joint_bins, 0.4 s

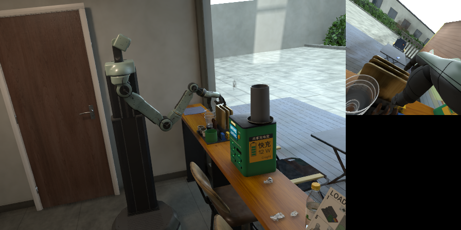R joints -95 35 106 -8 -87 9, 32 695 231, 0 30 -95, 12 95 30, 64, tips 19 -1 149, 19 112 150, 8 52 90, -13 48 80. Torso joints 672. Base. Camera 2054 9 881, -94 15 -31, 19 98 -11

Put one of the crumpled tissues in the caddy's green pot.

145 109 168 113 96 142 91 129 138 123 129 117 119 128 128 128 128 128 128 128 128 128 128
